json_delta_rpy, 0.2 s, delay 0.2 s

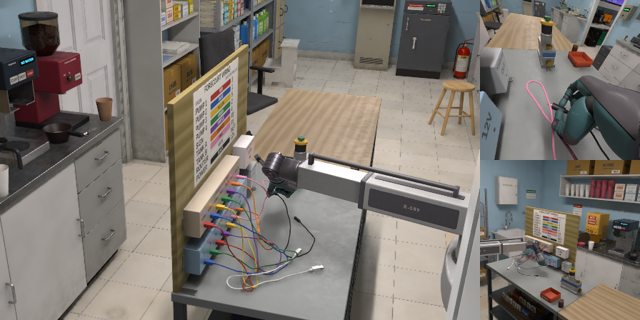R 717 -325 84, 38 -21 -90, -58 -81 -6, 0, tips 17 37 104, 20 56 103, 7 33 70, -8 29 65, -17 31 57. Base. Camera 354 1509 1028, 24 -89 -40, -96 -27 2

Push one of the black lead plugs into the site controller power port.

{"arm": {"position": {"x": 10.3, "y": -1.5, "z": -2.9}, "rotation": {"roll": -0.6, "pitch": -1.6, "yaw": 8.3}}}
